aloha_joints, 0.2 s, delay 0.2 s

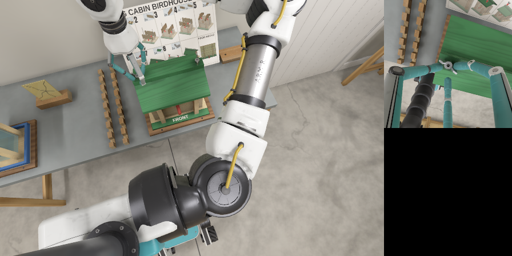R joints 112 42 -92 107 -73 96 -8, 437 -105 248, 0 1 -100, -28 -96 -1, 26, tips 0 -19 199, 18 9 199, -17 9 199. Torso joints 362. Base. Camera 4 -156 792, 35 -9 -93, -33 -94 -3
[1.949, 0.739, -1.610, 1.869, -1.273, 1.674, -0.145, 0.15, 0.000, -0.019, 0.199, 0.018, 0.009, 0.199, -0.017, 0.009, 0.199, 0.362, 0.000, 0.000, 0.000]

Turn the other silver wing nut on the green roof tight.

[1.953, 0.744, -1.560, 1.841, -1.252, 1.730, -0.486, 0.15, 0.000, -0.019, 0.199, 0.017, 0.010, 0.199, -0.017, 0.009, 0.199, 0.362, 0.000, 0.000, 0.000]
